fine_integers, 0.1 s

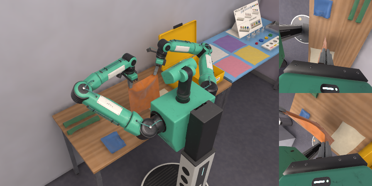R 432 -117 373, 0 34 -94, 71 -67 -24, 2. L 427 100 373, 0 -1 -100, 100 0 0, 2. Base. Camera -674 847 1519, 59 -44 -67, -61 -79 -1
43238,-11668,37267,-25985,-10727,-1940,184,42701,9959,37301,22167,22150,-40,182,0,0,0

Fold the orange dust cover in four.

43226,-11693,37273,-25970,-10742,-1942,0,42696,9933,37314,22169,22149,-34,46,1,-2,1
